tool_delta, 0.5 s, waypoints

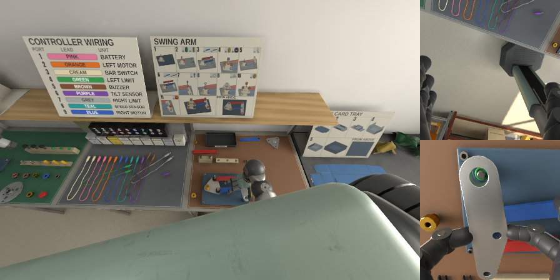R 173 754 211, -1 100 -2, -100 -1 -7, 33, tips 0 -27 129, 23 78 145, 0 24 130, -23 89 140. L -486 235 134, 0 100 0, 97 0 23, 126, tips 0 76 145, 23 -74 147, 0 -74 147, -23 -74 147. Base. Head -13 56. Camera 1617, 0 83 56, 100 0 0

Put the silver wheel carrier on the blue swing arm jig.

R499500508499499500486t500517493i500500500m500474486r500500500 L500500500500500500500 B500500500 E501500
